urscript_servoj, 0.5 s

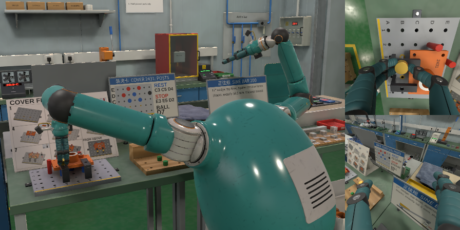R joints 31 89 70 113 96 -96 102, 405 -423 404, 89 21 -42, 28 -96 11, 126, tips 0 -75 146, 12 74 147, -12 74 147. L joints 132 81 -103 86 -70 87 7, 555 352 92, -2 2 -100, 93 -38 -3, 21, tips 0 19 144, 12 -18 146, -12 -20 146. Torso joints 378. Base. Camera -642 956 547, 70 -68 -23, -70 -72 -1
servoj([0.5492, 1.5532, 1.2245, 1.9728, 1.6704, -1.6842, 1.7879]) # right
rq_move(0) # right
set_thumb([0.000, -0.075, 0.146]) # right
set_index([0.012, 0.074, 0.147]) # right
set_middle([-0.012, 0.074, 0.147]) # right
servoj([2.3041, 1.4181, -1.7891, 1.4993, -1.2216, 1.5118, 0.1136]) # left
rq_move(212) # left
set_thumb([0.000, 0.019, 0.144]) # left
set_index([0.012, -0.018, 0.146]) # left
set_middle([-0.012, -0.020, 0.146]) # left
set_torso([0.378])
set_base([0.000, 0.000, 0.0000])

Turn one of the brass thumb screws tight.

servoj([0.5483, 1.5509, 1.2245, 1.9737, 1.6698, -1.6845, 1.7871]) # right
servoj([2.2536, 1.4377, -1.7039, 1.5539, -1.2770, 1.5172, -1.0312]) # left
rq_move(242) # left
set_thumb([0.000, 0.008, 0.140]) # left
set_index([0.012, -0.009, 0.143]) # left
set_middle([-0.012, -0.010, 0.143]) # left
set_base([0.000, 0.000, -0.0001])
